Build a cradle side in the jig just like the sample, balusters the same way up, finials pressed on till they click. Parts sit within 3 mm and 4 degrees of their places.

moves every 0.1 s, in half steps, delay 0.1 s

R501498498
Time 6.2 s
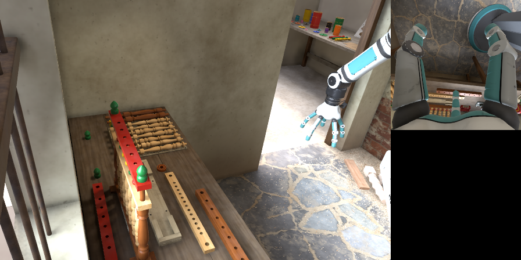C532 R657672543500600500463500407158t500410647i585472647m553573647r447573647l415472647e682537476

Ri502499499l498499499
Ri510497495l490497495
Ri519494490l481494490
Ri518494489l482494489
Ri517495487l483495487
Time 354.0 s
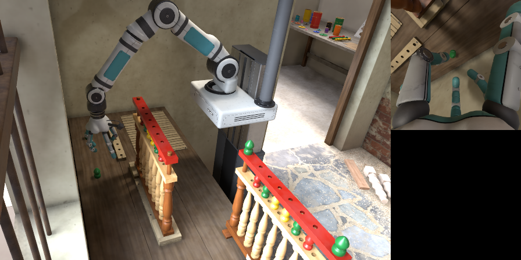C532 R415700532501600501408501462052t500466646i611464631m520528646r480527646l388464629e479560555

R471586528m498497500
R470582525499498502500t500506498i500500499m497496499r503496499l501500501
R472572520498498504500t500501500i501500499m500500501r500500501l500499500
R478556518498500504500t500501500m499499500r500499500
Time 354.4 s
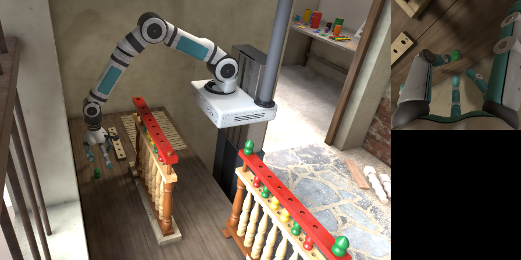C532 R409719538502600501408502461042t500472645i611464631m517524646r483524646l388464630e469574556

R485538513t500507498i500500499m496494498r504494498l503501503
R492522507t500498501i503499497m500499500r500500501l500501500
R496508503499500502500r499501501l499500499
R499500502i502499498r498503501
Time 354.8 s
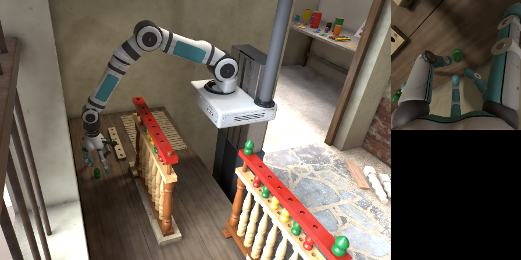C532 R405727540501600500408501461038t500473646i609465633m516522646r484522646l389464631e464582557

Ri504499496l497499497
hold
hold
Ri503499497
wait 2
Ri504498496
hold
Ri503499497
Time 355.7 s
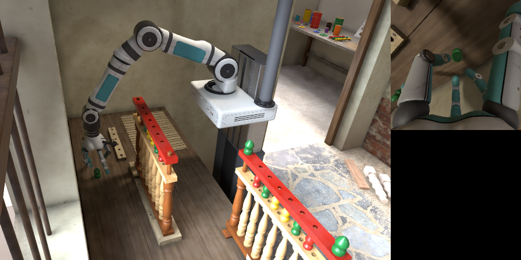C532 R405727540500600500408500461044t500470647i611464631m517524646r482524646l389464631e464582557

R502496501i501500499
hold
R502498501
hold
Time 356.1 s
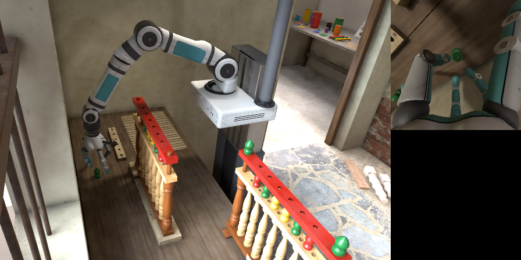C532 R405727539500600500408500461044t500470647i612464630m517524646r482524646l389464631e464582557

hold
R502506501
R500516500
R501530498
R502540496
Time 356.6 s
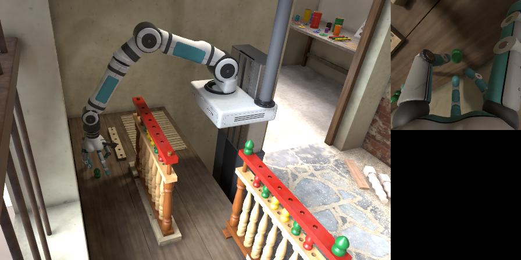C532 R405729539500600500408500461044t500470647i611464631m517524646r482524646l389464631e464584557

R501542498
R502540501
R502536501
R502532501
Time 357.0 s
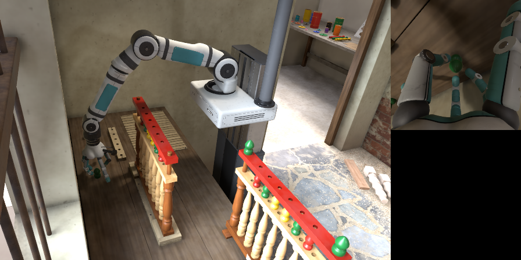C532 R405738539500600500408500461044t500470647i611464631m517524646r482524646l389464631e461591555

R502522501
R501512503
R501502503
hold
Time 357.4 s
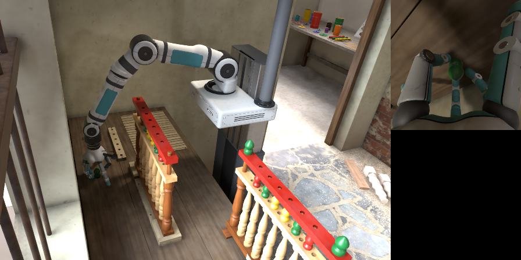C532 R405743539500600500408500461044t500470647i611464631m517524646r482524646l389464631e460596555

R502498501t500502500m499499500r501499500l499499498
Rt500506500m497496500r503496500
Rt500509500m495494500r505493500
Rt500510500m494492500r506492500l497499497
Rt500511500m493491500r507491500
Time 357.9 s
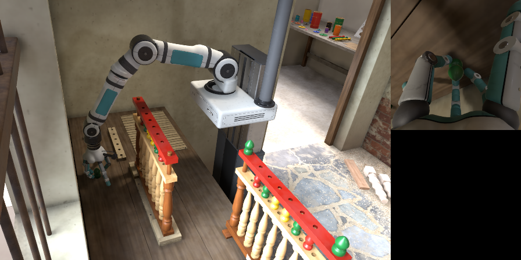C532 R405743539500600500408500461035t500475647i611464631m515521647r485521647l391464633e460596555

Rt500506500m497496500r503496500
Rt500502499r501499499
Rt500513492i499500500m493490493r507490493l498500498
Rt500523484i497501503m487483487r513483487l501501501
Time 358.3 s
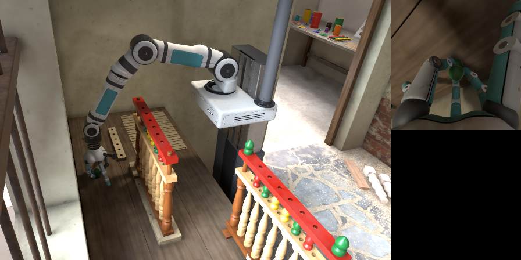C532 R405743539500600500408500461024t500481648i611464631m512516648r488517648l391464632e460596555

Rt500526483i494502505m486481485r514481486l504502504
Rt500526482i494502505m485479484r515480485l505502504
Rt500527480i494502504m484477482r516478482l505502504
Rt500528479i495502504m484477481r517478482l504501503
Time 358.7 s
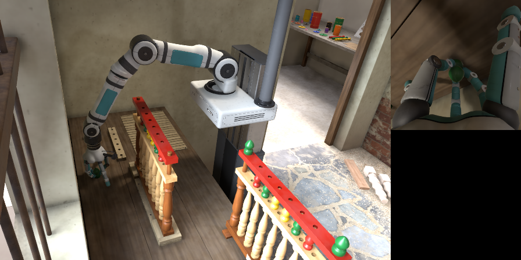C532 R405743539500600500408500461020t500483646i605466636m511516647r488515646l395466636e460596555

Ri496501503l504501503
R502490501t500528479i495501503m483476480r517477481
R502480501502500501500t500529479i499500501
R502460501t500529478i499500500m483475479r518477480
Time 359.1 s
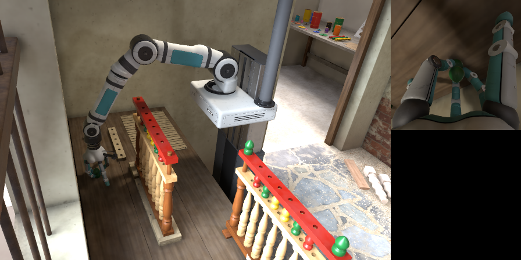C532 R405742539500600500408500461020t500484646i599468640m511516647r489515646l400467640e460595555

R506444496i499501501
R520428481501500498500
R535420464502502496500
R544416450503502495500i501499499m482475479
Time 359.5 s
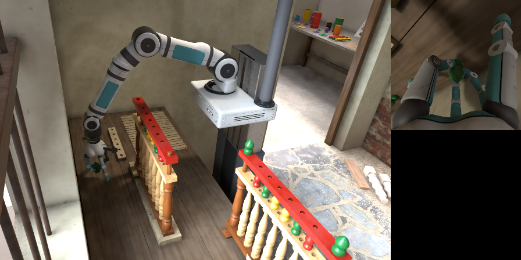C532 R407732537500600501408500461020t500484646i598468641m511516647r489515646l400468640e464586554

R549416446503502495500
R549416446
R549416446499502497500i499500500
R549416446499502497500
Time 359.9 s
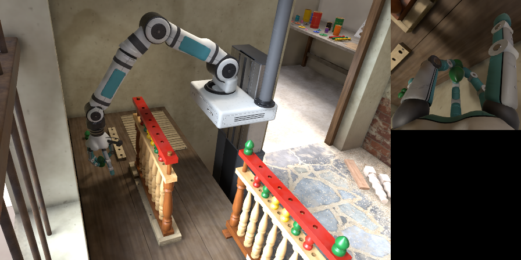C532 R417714525502600503407503463020t500484646i599468641m511516647r489515646l401468640e473571549

R546416447501502498500i497501502m482475478
R545416444500500500500i496502502
R545416444499500502500
R547418445499500502500
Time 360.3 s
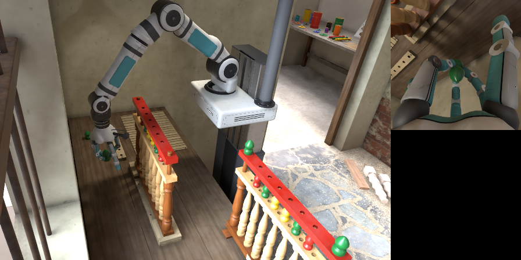C532 R427696513503600503407503464020t500484646i596469642m511516647r489515646l401468640e485558546

R549418444499500502500i497501501
R549420444496500503500i496501502r518477480
R550420442496498503500
R552422443496498503500
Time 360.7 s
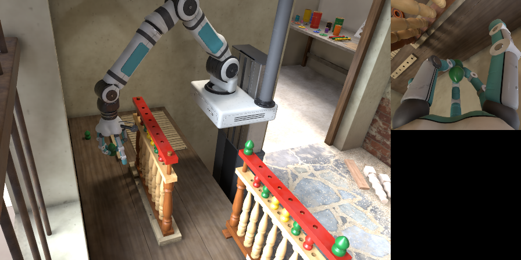C532 R437678500500600502407501464020t500484646i591470644m511516646r489515646l401468640e498548545

R553424441496498503500
R557426441496498503500
R559428442496498503500
R563432444495498502500
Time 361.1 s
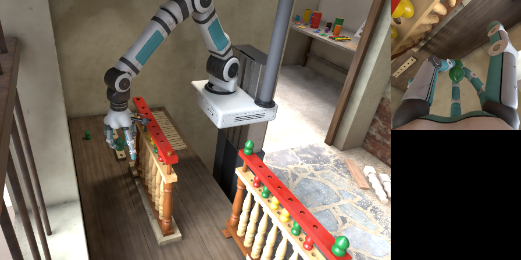C532 R448662486497600499407497462020t500484646i589471645m511516646r489515646l401468640e509541546

R567434444
R574438445
R577444446498498499500
R583450449r519478481
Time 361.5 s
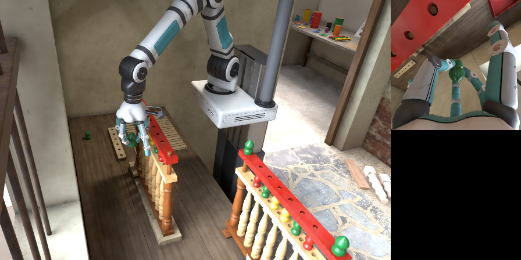C532 R462648473496600497408495462020t500484646i589471645m511516646r489515646l401468640e519537547

R586454451
R592460453502500496500m481474477
R593472460504500495500
R578492473504500495500
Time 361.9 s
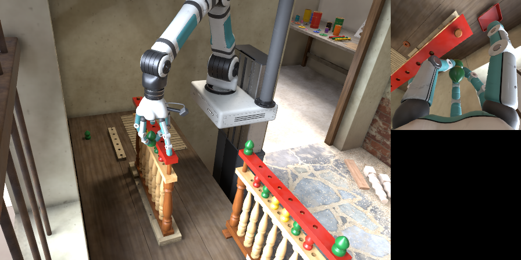C532 R481638462497600497408496461020t500484646i589471645m511516647r489515646l401468640e526535547

R554508484504500497500
R528518493
R509518500
R500510504
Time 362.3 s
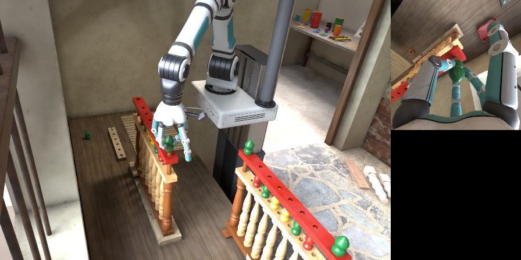C532 R493639457498600500408499461020t500484646i589471645m511516647r489515646l401468640e529536544

R500502504
hold
hold
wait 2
Rt500528479r519478480
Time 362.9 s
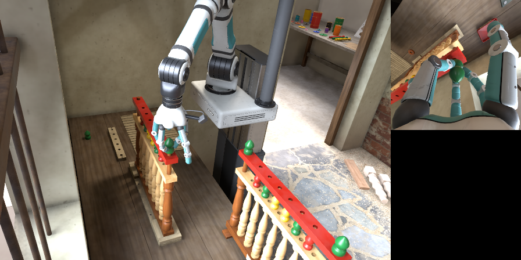C532 R493641457499600500408499461020t500484646i589471645m511516646r489515646l401468640e529536543

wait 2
R501498507
R502502510
R502504510
R502508505
R500510504
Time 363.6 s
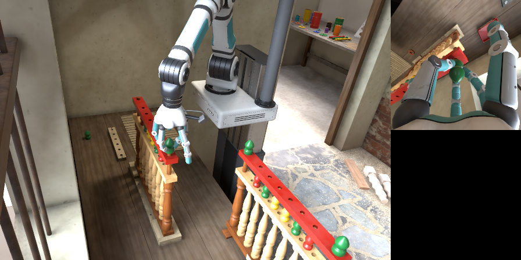C532 R493642458499600500408499461020t500484646i589471645m511516646r489515646l401468640e529536544

R501510503
R501508503
R501506503
R500504504t500528480m480474476r520478481
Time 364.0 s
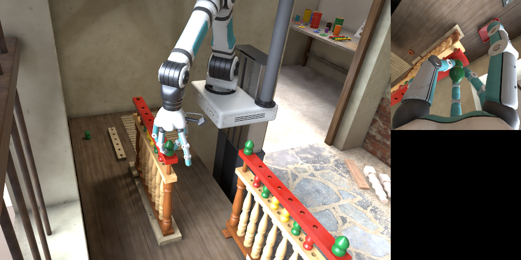C532 R493644458499600500408499461020t500484646i589471645m511516646r489515646l401468640e528536543

hold
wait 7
R500500504
R500502504
R501506503
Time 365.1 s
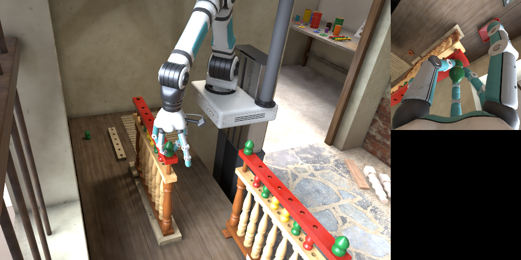C532 R493645458499600500408499461020t500484646i589471645m511516646r489515646l401468640e528536543

R501510503
R502514505
R502520505
R500524504
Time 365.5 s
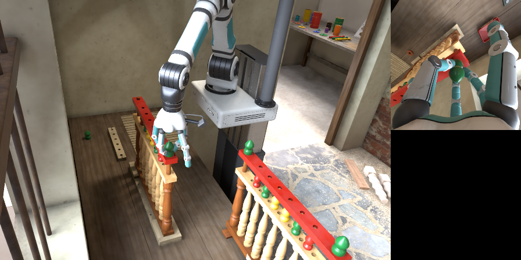C532 R493645458498600500408498461020t500484646i589471645m511515646r489515646l401468640e528536543

R500526504t500530477m482476480r517477481
R500528504
hold
R500528504
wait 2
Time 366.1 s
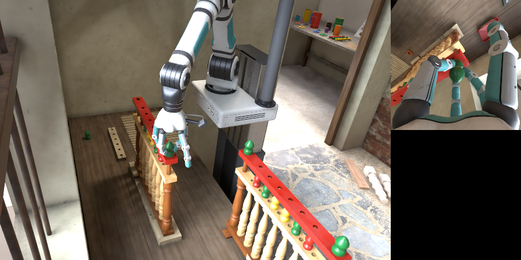C532 R493645458497600499408497461019t500484645i589471645m511515646r489515645l401468640e528537542

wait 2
R500524504
R500518504
R500512504
R500504504
R499496506
R500492504
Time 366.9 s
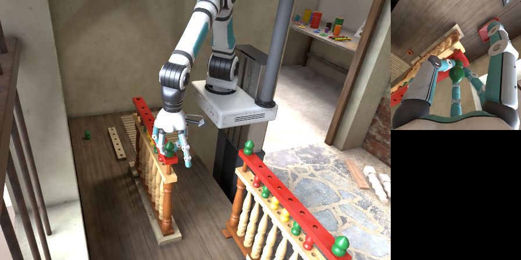C532 R493645458498600500408498461020t500484645i589471645m511515646r489515646l401468640e528537543

R500488504
R500486504
R501486503
hold
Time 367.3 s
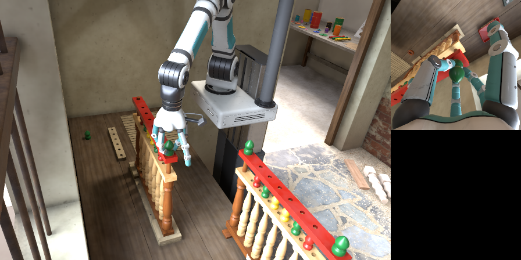C532 R493644458499600500408499461020t500484645i589471645m511516646r489515646l401468640e528536543

hold
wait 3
R502496505
R502498505
R503502504
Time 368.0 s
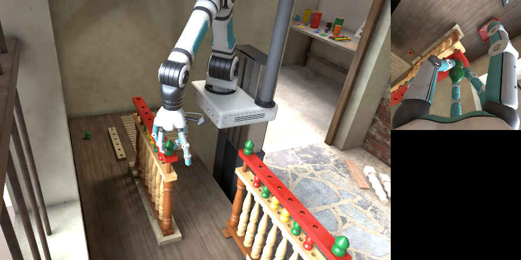C532 R493644458499600500408499461020t500484645i589471645m511516646r489515646l401468640e528536543

R503504504
hold
R501498503t500524484m486481486r514482486
R501498503t500509495m495493496r505493496
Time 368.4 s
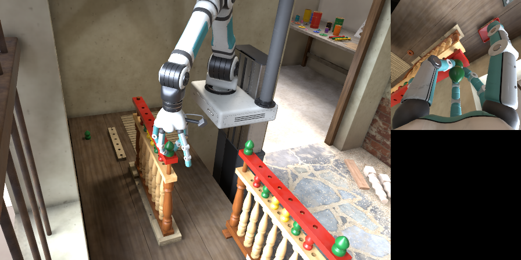C532 R493645458498600500408499461020t500484645i589471645m511516646r489515646l401468640e528536543

Rt500499500m500501500r500501500
hold
Rm500501500r500501500
Rt500500499
Rt500498499m501502499r499502499
Rt500493499i508498496m504505499r496506499l496499497
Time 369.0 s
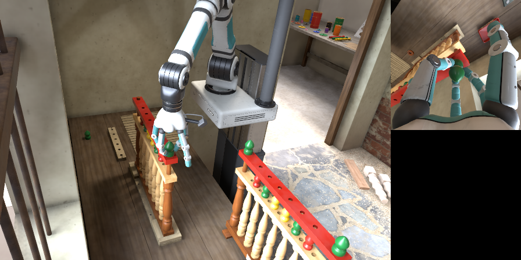C532 R493645458499600500408499461025t500481646i589471645m513518647r487517647l401468640e528536543

Rt500488500i513496492m505507499r495508500l494498496
Rt500491501i515495491m504505500r496506501l490497492
Rt500496501i513496491
Ri511496491l494498495
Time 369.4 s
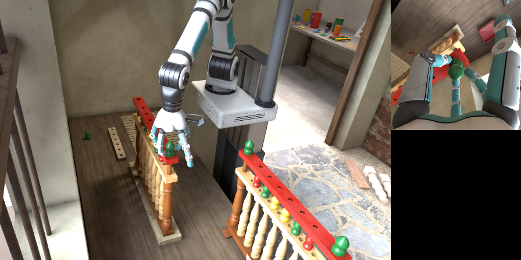C532 R493645458499600500408499461042t500470646i601467639m517523646r483523646l395466637e528536543

Ri505498496l495498496
hold
Ri504499496
Ri503499497l498499498
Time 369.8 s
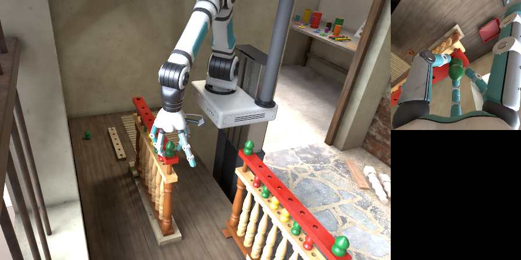C532 R493645458499600500408499461043t500470646i610464632m517524646r482524647l389464631e528536543

hold
R502496505
R502488505l499500499
R501478503
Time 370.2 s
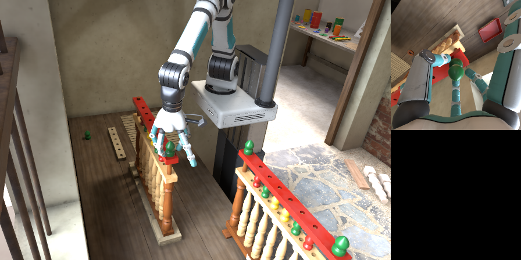C532 R493645458499600500408499461043t500470646i612463630m517524646r482524647l388463630e528536543

R501460503
R500446504
R489446517500502500500l498499498
R475454532501506498500
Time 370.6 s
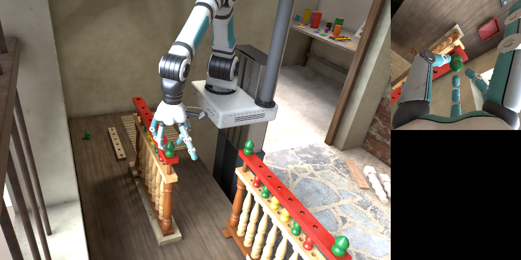C532 R493637458499600500408499461043t500470646i612463630m517524646r482524647l389464631e529535546

R456470554503510499500
R442486574503512499500l499500499
R435498584503512499500
R431500587503512499500
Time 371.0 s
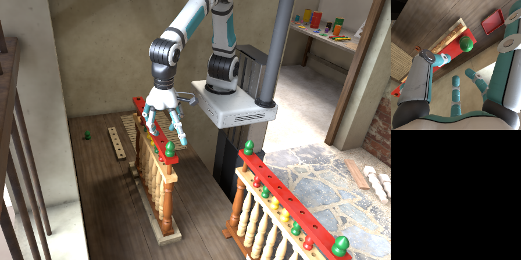C532 R485631469500600501406500467043t500470646i612463629m517524646r482524647l387463629e529532553

R431504587503514499500
R433508588503514499500
R435510588503512499500
R435512588504512497500
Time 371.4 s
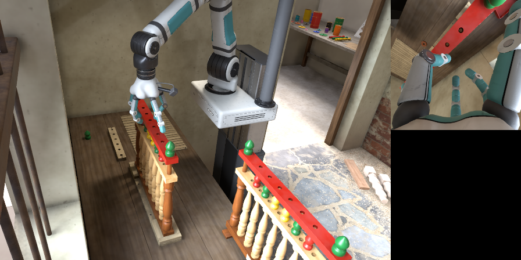C532 R470632487501600503403502476043t500470646i612463629m517524646r482524647l389464631e527531560

R435518588504512497500
R435520588504510497500
R439522588504508497500
R441526589502508496500
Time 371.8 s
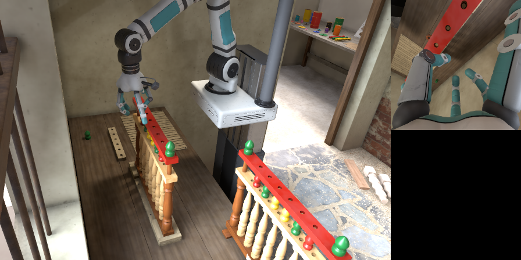C532 R456636506504600504401505485043t500470646i612463629m517524646r482524647l389464631e524531563

R441530589502508496500
R441534589502506496500
R443536586503504495500
R445538586501502494500
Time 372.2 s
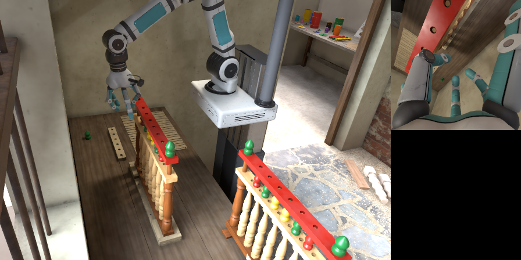C532 R443643525508600505401508490043t500470646i612463629m517524646r482524647l389464631e517532565

R445542586500502496500
R445546585500500496500
R447550581500498496500
R447554581497496496500
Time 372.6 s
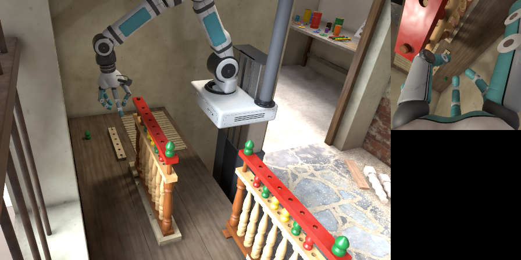C532 R431652543513599505401513491043t500470646i612463629m517524646r482524647l389464631e505537567

R448556579497496496500
R449558578497494496500
R450560576497492496500
R451562574496492498500
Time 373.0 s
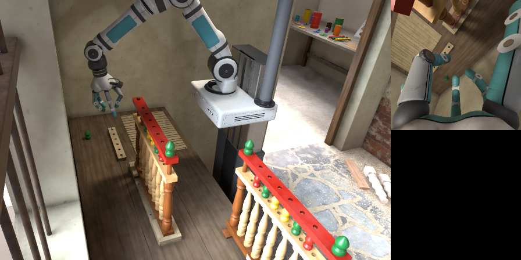C532 R419665560517599503402517488043t500470646i612463629m517524646r482524647l389464631e491544571

R452564572496492500500
R451566569497492501500
R451566569496490503500
R452568568496490503500
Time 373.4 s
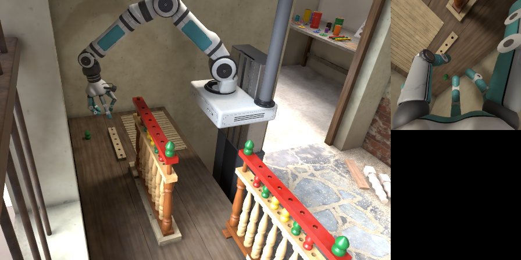C532 R408679575518598501403518481043t500470646i612463629m517524646r482524647l389464631e478555578

R452568568496490505500
R450568567497490505500
R450568567497490505500
R451570565498490508500
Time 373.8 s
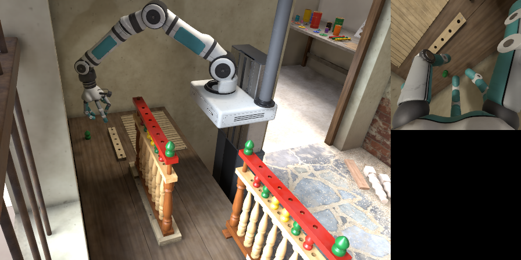C532 R397694590517599499405516473043t500470646i612463629m517524646r482524647l389464631e468570585

R451570565497492510500
R451568565499492511500
R449566564501492512500
R448562561503492512500
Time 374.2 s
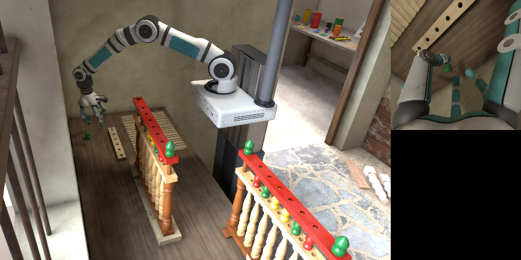C532 R386710604512599498406510466043t500470646i612463629m517524646r482524647l389464631e460587593

R452554557502494514500
R459546549502496514500
R470530534502498510500
R482516518501498507500
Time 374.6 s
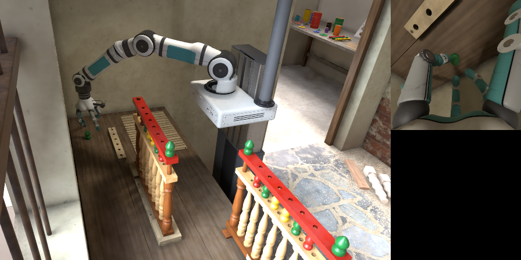C532 R375722617503600499408503462043t500470646i612463629m517524646r482524647l389464631e457604599

R492504507
hold
hold
hold
